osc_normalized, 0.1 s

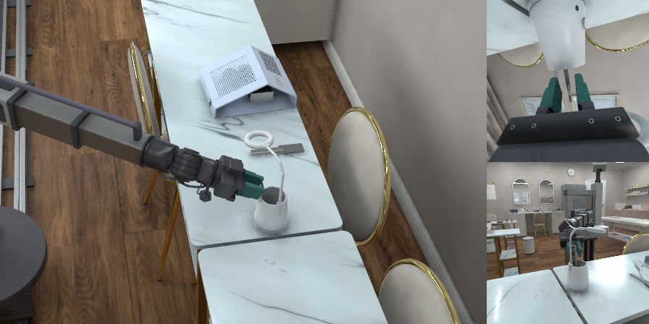R 793 -454 129, 91 -17 -38, 18 98 0, 26. Camera 441 -1670 1429, 18 70 -69, 98 -20 5

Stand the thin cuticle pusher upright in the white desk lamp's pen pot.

[-0.057, 0.012, 0.000, 0.000, 0.000, 0.000, -0.40]
